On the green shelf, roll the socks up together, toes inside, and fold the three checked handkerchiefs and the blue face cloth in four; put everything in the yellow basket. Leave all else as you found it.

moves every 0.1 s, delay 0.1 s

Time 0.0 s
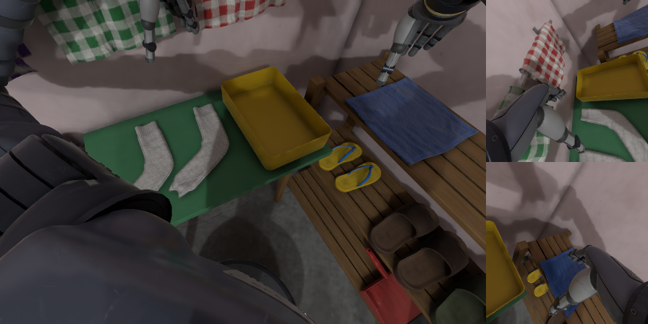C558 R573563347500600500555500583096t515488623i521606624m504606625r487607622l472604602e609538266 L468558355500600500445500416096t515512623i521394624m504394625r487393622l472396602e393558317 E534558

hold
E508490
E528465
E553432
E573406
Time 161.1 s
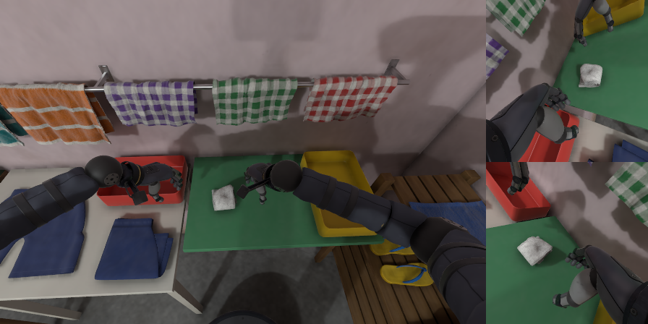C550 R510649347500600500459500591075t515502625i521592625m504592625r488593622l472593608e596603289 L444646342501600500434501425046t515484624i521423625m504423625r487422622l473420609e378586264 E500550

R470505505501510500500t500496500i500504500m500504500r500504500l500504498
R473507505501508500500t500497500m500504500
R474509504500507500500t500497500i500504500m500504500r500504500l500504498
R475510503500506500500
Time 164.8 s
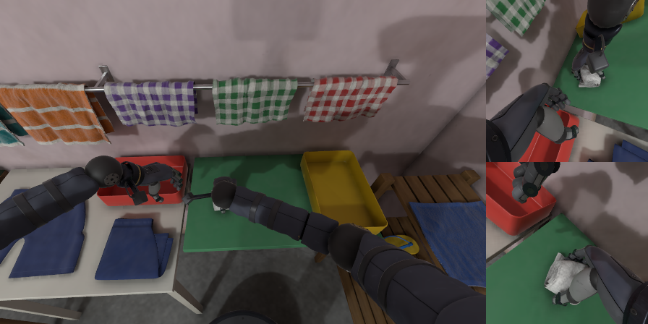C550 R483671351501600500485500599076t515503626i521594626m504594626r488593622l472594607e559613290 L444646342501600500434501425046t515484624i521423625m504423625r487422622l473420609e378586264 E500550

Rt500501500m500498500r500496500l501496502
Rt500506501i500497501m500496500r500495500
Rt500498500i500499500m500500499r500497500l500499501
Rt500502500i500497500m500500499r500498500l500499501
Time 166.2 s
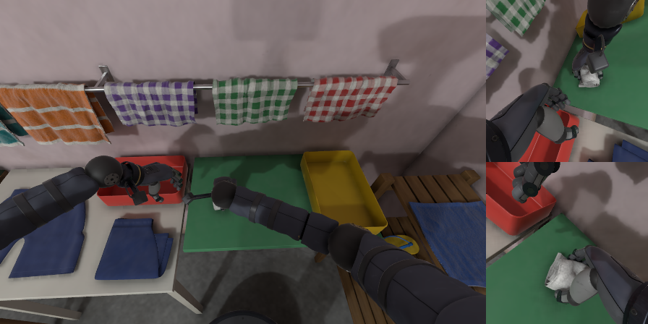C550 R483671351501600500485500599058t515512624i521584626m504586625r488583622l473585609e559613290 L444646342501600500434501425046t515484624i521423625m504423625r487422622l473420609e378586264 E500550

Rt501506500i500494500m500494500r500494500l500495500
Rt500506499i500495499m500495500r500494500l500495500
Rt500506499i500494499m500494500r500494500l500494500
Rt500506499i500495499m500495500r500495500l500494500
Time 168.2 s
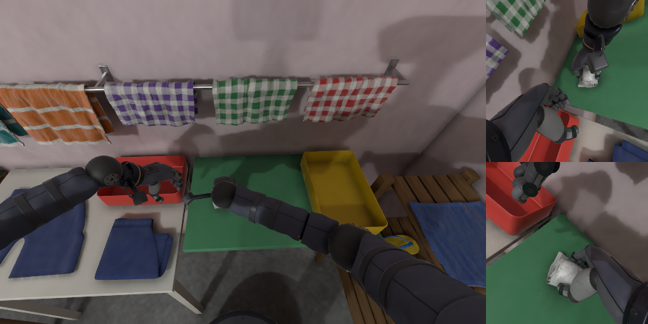C550 R483671351501600500485500599027t515525624i521566625m504567625r488562622l472564609e559613290 L444646342501600500434501425046t515484624i521423625m504423625r487422622l473420609e378586264 E500550

R501496500i500501500
R502493500
R502491499
R502491499
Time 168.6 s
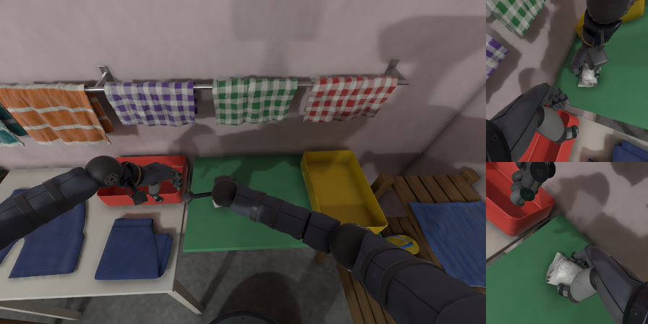C550 R484669351501600500485500599027t515524624i521567625m504567625r488562622l472564609e560613290 L444646342501600500434501425046t515484624i521423625m504423625r487422622l473420609e378586264 E500550

R502491499
R502490499e505497504
R502490499e505496504
R502491499
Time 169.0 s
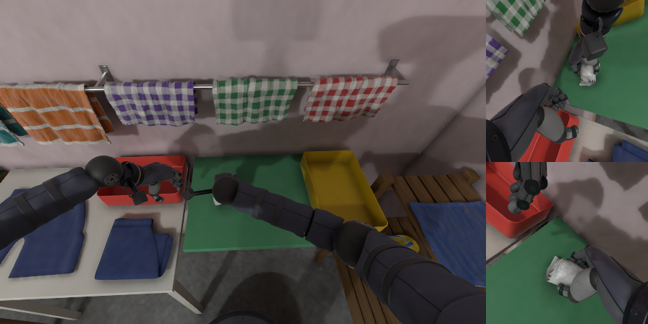C550 R485665351501600500485500599027t515524624i521567625m504567625r488562622l472564609e561612291 L444646342501600500434501425046t515484624i521423625m504423625r487422622l473420609e378586264 E500550

R502491499
R502490499
R502490499
R502493500
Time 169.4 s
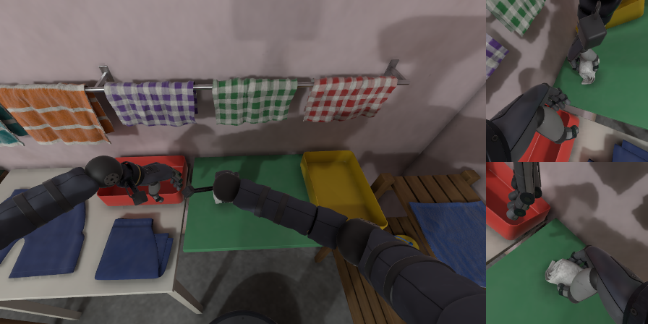C550 R485661350500600500485500599027t515524624i521567625m504567625r488562622l472564609e563611292 L444646342501600500434501425046t515484624i521423625m504423625r487422622l473420609e378586264 E500550

R501495500
hold
hold
hold
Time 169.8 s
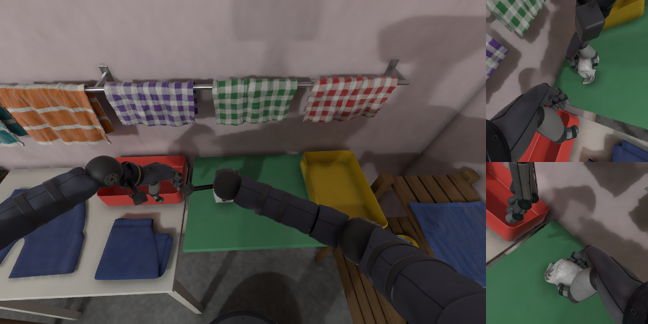C550 R486659350501600500485500599027t515524624i521567625m504567625r488562622l472564609e564611292 L444646342501600500434501425046t515484624i521423625m504423625r487422622l473420609e378586264 E500550

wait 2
R502495500m500501500r500501500
R504490500i500501500r500503500l500503500
R505485500t500500501i500502500m500502500r500507499l500507500
R506482500
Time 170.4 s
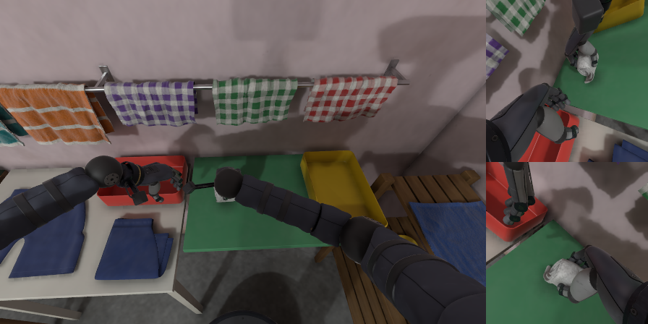C550 R487656350501600500485500599028t515524624i521568625m504568625r488564622l472566609e565610292 L444646342501600500434501425046t515484624i521423625m504423625r487422622l473420609e378586264 E500550

R508480500t500501500
R509480500t500502499i500501500r500499500l500499500
R511481500t500507499i500499500m500499500r500495500l500495500e511493505
R514483501t501510498i500496499m500498499e514493504
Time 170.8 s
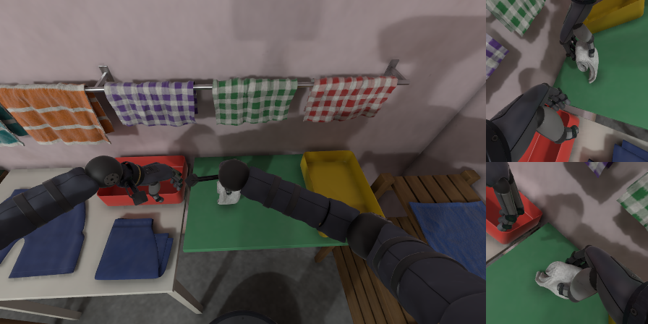C550 R490647350500600500485500599028t515526624i521569625m504569625r488568621l472570609e568609294 L444646342501600500434501425046t515484624i521423625m504423625r487422622l473420609e378586264 E500550

R520487500500501500500e518496501
R525489500t500496501i500500501m500500501r500503500l500503500
R527491500500501500500
R518495500
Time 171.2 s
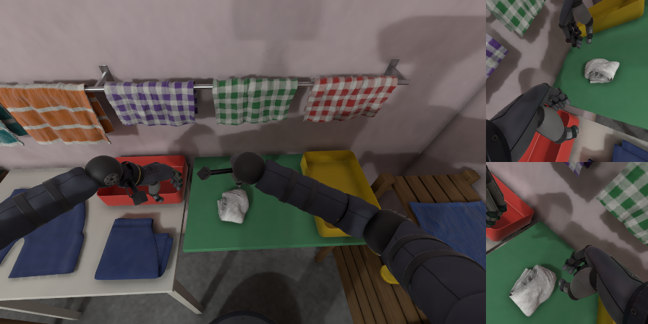C550 R500641351500600500486500599022t516531624i521567625m504568625r487566621l472568609e576606295 L444646342501600500434501425046t515484624i521423625m504423625r487422622l473420609e378586264 E500550

hold
hold
R499500500
hold
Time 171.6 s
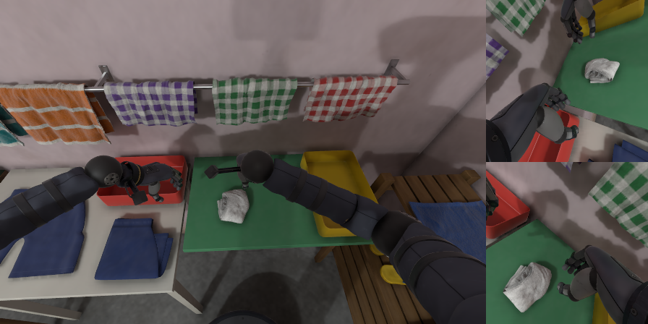C550 R503641351500600500486500599027t515526624i521568626m504568626r487568621l472570609e580606294 L444646342501600500434501425046t515484624i521423625m504423625r487422622l473420609e378586264 E500550

hold
hold
hold
R507501498500497500500t500499500i500501500r500501500l500501500 L504501501500498500500
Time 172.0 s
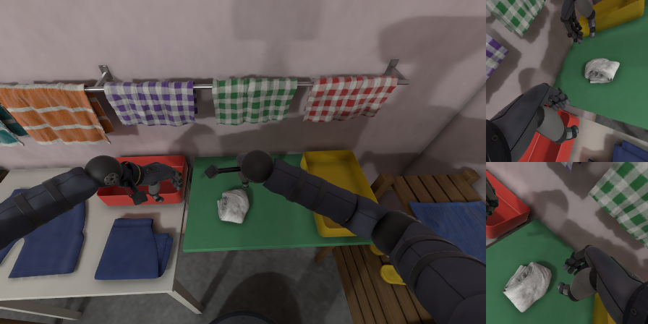C550 R503641351500600500486500599027t515526624i521568626m504568626r487568621l472570609e579606294 L444646342501600500434501425046t515484624i521423625m504423625r487422622l473420609e378586264 E500550

R516501497500493500500t500497500i500502500m500502500r500503500l500503500 L508501502499495501500t500499500
R526502495500489500500 L513502504499491501500
R533503493500486501500t500497500i500502500m500503500r500503500l500503500 L518502506499489501500
R535504493500485501500t500497500i500502500r500502500l500503500 L519502505499488501500
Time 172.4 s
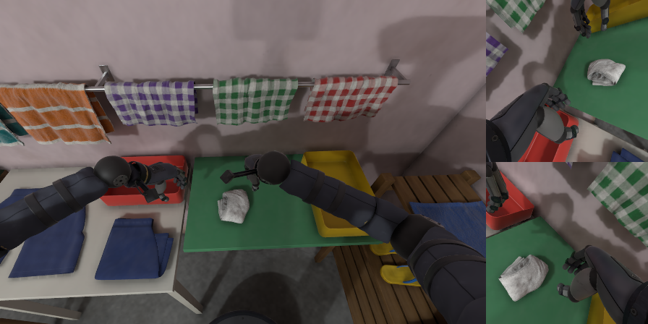C550 R511641349501600500474500597031t515524624i521570626m504570626r487571621l472572609e588605291 L448647344500600499442499419046t515483624i521423625m504423625r487422622l473420609e381588265 E500550

R534503493500485500500t500497500i500503500m500503500r500503500 L518502506499488501500t500499500i500501500m500501500r501501500l500501500
R532503493500485500500t500497500i500503500m500503500r500503500l500503500 L518504506498488502500
R530503493499485500500t500497500i500503500 L519504506498488502500r500501500
R527504493499486500500m500502500r500502500e529481488 L523505507497488501500
